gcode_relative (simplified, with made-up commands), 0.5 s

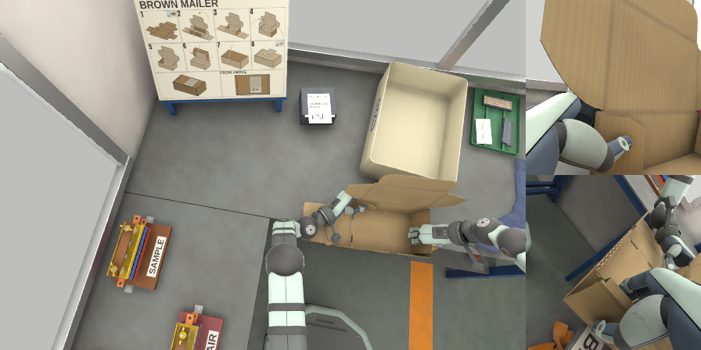R 511 -147 852, 0 -8 -100, -3 100 -8, 17, tips 13 26 104, 18 55 105, 3 56 105, -10 57 101. L 595 32 865, 13 -93 -34, -90 3 -44, 0, tips 16 -34 101, 18 -50 105, 4 -44 102, -10 -41 100. Base. Camera 304 302 1827, 32 6 -94, 17 -98 0

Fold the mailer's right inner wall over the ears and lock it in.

T1 G91 G1 X0.0 Y0.0 Z0.0 A0.0 B0.0 C0.0 S16.0
T1 M100 (thumb) -2.6 -27.9 11.5
T1 M100 (index) 1.6 16.5 5.6
T1 M100 (middle) 0.0 10.4 3.9
T1 M100 (ring) 0.0 0.5 -0.3
T2 G91 G1 X0.0 Y0.0 Z0.0 A0.0 B0.0 C0.0 S0.0
